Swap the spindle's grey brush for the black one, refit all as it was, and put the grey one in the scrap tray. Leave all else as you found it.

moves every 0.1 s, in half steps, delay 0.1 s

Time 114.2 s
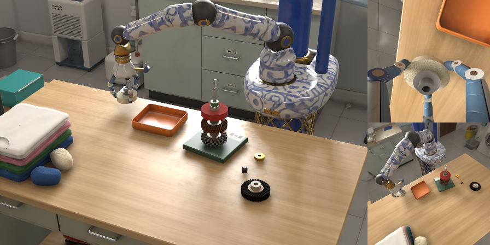C530 R438758742501600500439500420077t500447647i538521646m462520647e513669729

R501530499t500499500i501500500m499500500e495518491
R500514500t500498500i501501500m499501500
Rt500498500i502501500m498501500
Rt500498500m498501500
Rt500495500i506504500m494504500
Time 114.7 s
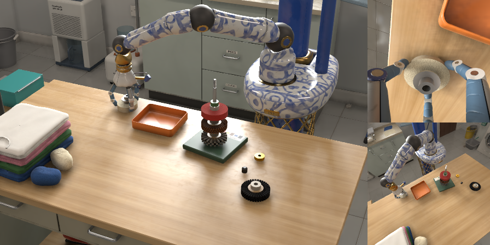C530 R438765742500600500439500420081t500445647i540521647m460521647e512673728

Rt500490500i512508500m487509500
Rt500490500i513509500m487509500
Rt500495500
Rt500500499
R500498500
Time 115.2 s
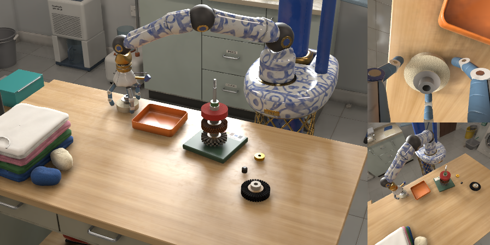C530 R438765742500600500439500420109t500435647i553530647m447530647e512673728

R500480500t500499500i503502500m497503500
R501458499t500507500i498499500m502499500
R504432496t500513500i492496500m508496500
R509412492t500513500i490495500m510495500
R530416474i490494500m510494500
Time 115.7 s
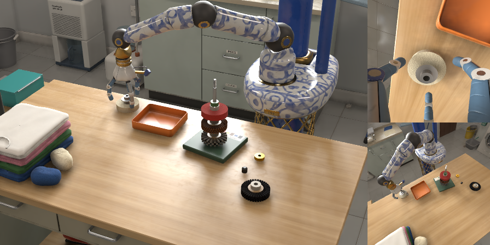C530 R438756741500600500439500421103t500442647i553530647m448530647e514668728

R555428456t500503500i490494500m510494500
R568436443t500502500i490494500m510494500
R569440442t500504500i490494500m510494500e567440463
R571444441t500508500i490494500m511494500
R572444439t500512500i490494500m510494500
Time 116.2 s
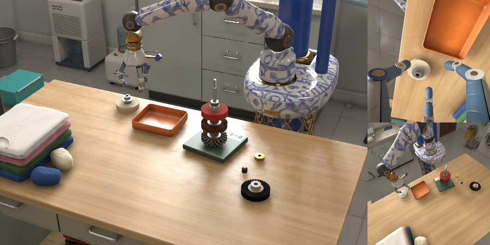C530 R451737730499600500439499420074t500451647i537521647m463521647e529650721

R572442439t500512500i495497500m505497500
R571444441
R571444441t500503499i494496498m507496498
R571444441t500502500i498499500m502499500
R571444441t500502500i498499500m502499500e565468499
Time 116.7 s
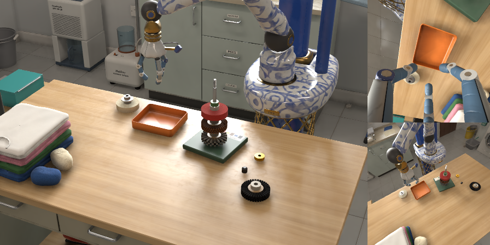C530 R470721713499600500439499421050t500465646i528516646m473516647e549636717

R571444441t500506499i495498499m504497499
R571444438t500501500i500501500m499500500
R571444441t500501500m498501500
R569442439i503501501
R569444439
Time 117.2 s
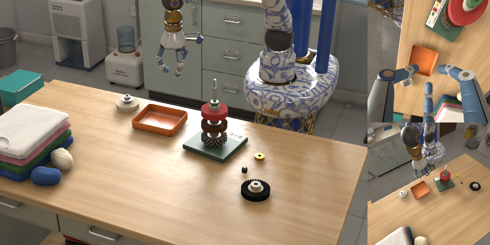C530 R489706696499600500439499421044t500468646i525515646m475514646e566628720

R573452438
R576462435
R578474434
R578490434
R571518441
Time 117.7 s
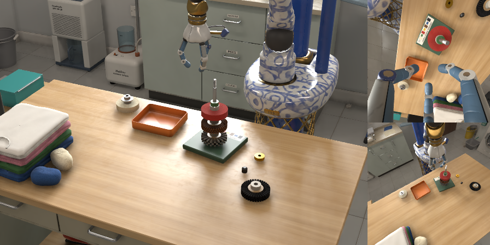C530 R510694679500600500439500421046t500469646i527515647m473515646e577624724

R556546452e522506482
R532572472
R511584492
R501570501
R500546503
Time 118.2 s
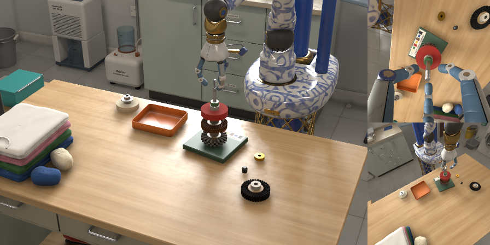C530 R522708668500600500439500421046t500469646i527515647m473515646e581626720

R500524500
hold
R499500501
hold
hold
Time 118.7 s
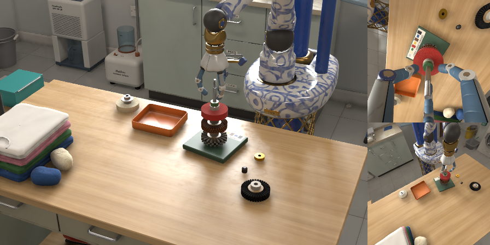C530 R521715668500600500439500421046t500469646i527515647m473515646e580626718

hold
R500514500t500501500i497499499m502499500
R500530500t500504499i493496498m506497498
R499536499t500501500i498499500m501500500
R500532500t500504499i495497499m504498499
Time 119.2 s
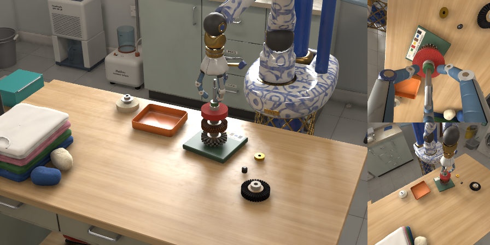C530 R521719668500600500439500421039t500471646i523513646m477513645e580627717

R501522501t500503501i498499501m502499501
R500512500t500508501i493496501m507496501
Rt500510501i491495501m508495501
Rt500509500i497498500
Rt500503499i495497498m504498498
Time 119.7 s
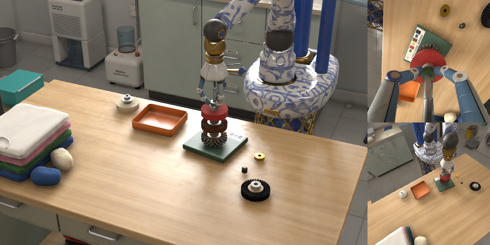C530 R521723668500600500439500421024t500479647i517510647m483510647e580628715

Rt500506496i491495495m508496495
Rt500505497i492495496m507496496
Rm506496497
Ri493496496
hold
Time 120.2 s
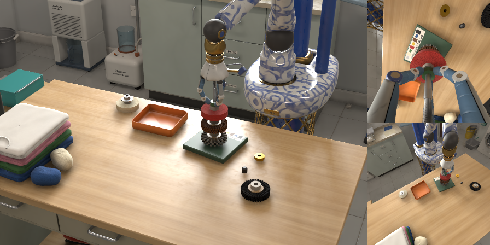C530 R521723668500600500439500421023t500480646i516509647m484510646e580628715

hold
R500478500
R500456500
R500434500
R499418499t500506497i492496497m507496497
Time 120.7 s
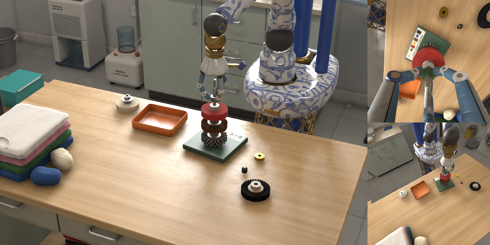C530 R521718668500600500439500421023t500480646i516509646m483509646e580627717

R499412499m507496496
R501410499t500508497i491496496m509495496e507492519
R511414500t500508497i490495495m509495495
R528424501
R561454506t500507497
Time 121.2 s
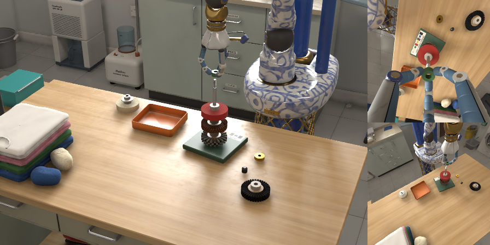C530 R523693668500600499439500421022t500480646i516509646m484510646e581624724

R593490508
R602524508
R592550509
R572576506
R554592504
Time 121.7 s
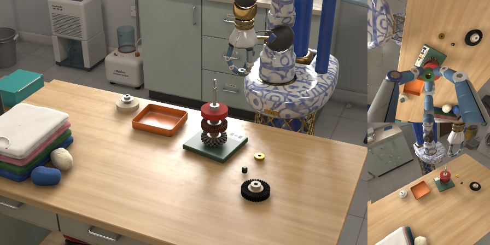C530 R546697670500600500439500421022t500480646i516509646m483510646e584619739

R545600504
R542600504
R542600504
R542600504
R541600505
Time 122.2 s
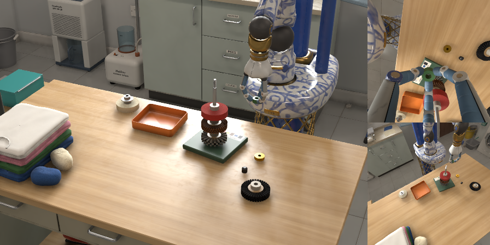C530 R559725670500600500439500421022t500480646i516509646m483510646e587620735

R541598505e529518444
R541600505
R540598504
R525596503
R513588502t500506498i493496497m507496497
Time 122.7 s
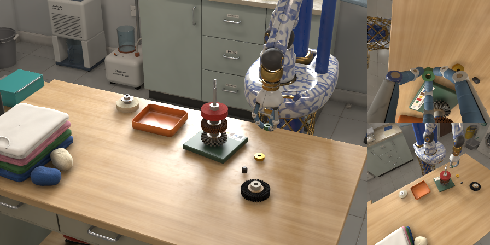C530 R569753671500600500439500421022t500480646i516509646m483510646e594626718

R504566502t500502499i498499499m502499499
R501542501t500499500i501500500m499500500
R501520501t500499500i501501500m499501500
Rt500498500i501501500m499501500
Rt500498500i502501500m498501500
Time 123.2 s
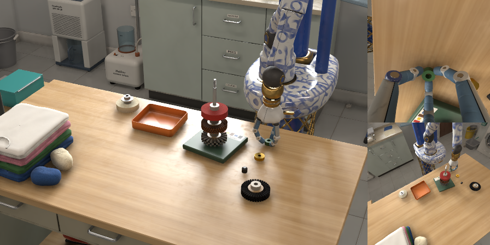C530 R571766671500600500439500421026t500479646i517510646m482511646e593633706

Rt500494500i506503500m495503500
Rt500491500i509505500m492505500
Ri508505500
Rm495503500
R499490499
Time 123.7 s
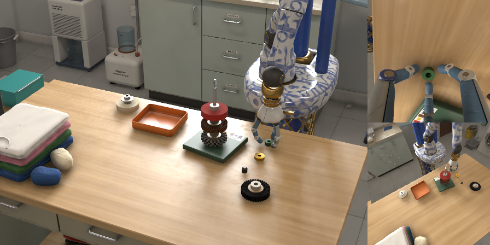C530 R571766671501600500439500421043t500470646i525514646m475515646e593633706

R499474499501498501500
R500450500t500494500i505503500m495503500
R499428501t500489500i510506500m490505500
R489416500499500501500t500484500i514508500m486508500
R473412498496500504500t500483500i515509500m485509500
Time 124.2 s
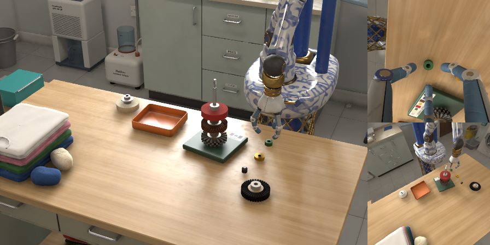C530 R570753671500600500440500420062t500460646i534520647m466519646e594628714

R459412495494500506500t500483500i516509500m484509500
R449416496494500506500t500483500i516509500m484509500
R441422499494500506500t500488500m488507500
R435426501491500505500t500493500m493504500
R426436510490500507500
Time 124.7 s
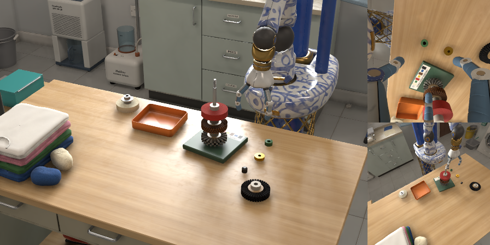C530 R559733671496600494440493420110t500437647i554531647m446532647e589621733

R418452521491500508500
R416470528493502507500
R420484529493502507500
R432492527494500506500
R450498520496500504500
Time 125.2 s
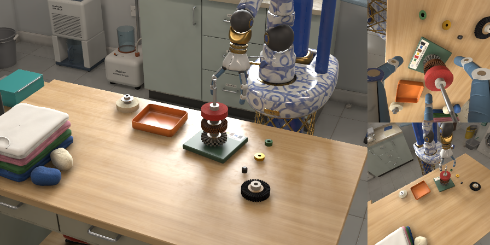C530 R536721678490598486440482422115t500434647i556533647m443533647e582619744

R473500512498500504500
R490500504
hold
hold
R494510494
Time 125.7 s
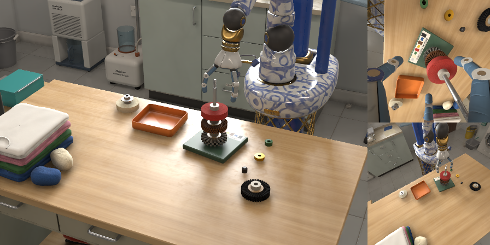C530 R530721680488598484441480422115t500434647i556533647m443533647e582619745

R490520487
R486532480
R483540480e511514434
R488538487e508514448
R494530494t500505500i498499500m502499500e502510468
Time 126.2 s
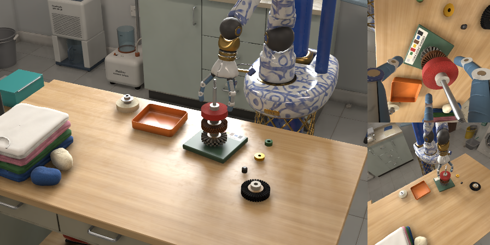C530 R527728676488598485441481422115t500434647i556533647m443533647e583621733

R499520501t500511500i493496500m507496500e499504484
R500510500t500513500i490494500m510494500e500502494
Rt500508500i490494500m510494500e501500499
Rt500504500i501501500m499500500
Rt500503500m499501500
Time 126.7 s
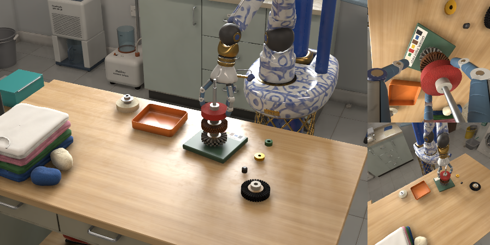C530 R527732675488598484441480422097t500447647i550528647m449528646e584622728

R499500499t500504500
R499500499t500506500
Rt500497500i494497500m506497500
Rt500499500i489494500m511495500
Rt500501500i487493500m513493500
